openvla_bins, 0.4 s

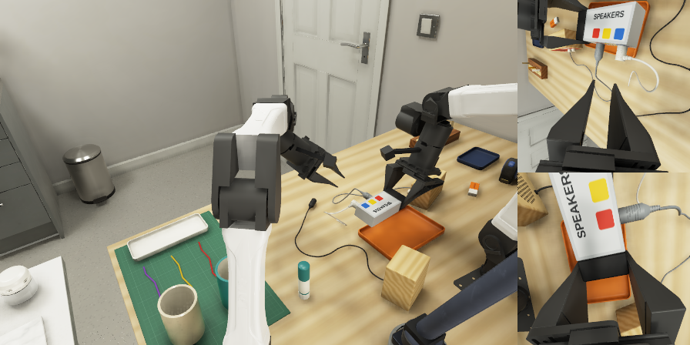R 327 61 829, -25 88 41, -56 -48 68, 52. L 181 17 794, 74 46 49, -57 81 10, 23. Camera 644, -8 -84 -54

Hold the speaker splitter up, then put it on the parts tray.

169 147 149 131 161 130 142 103 126 112 117 121 144 79
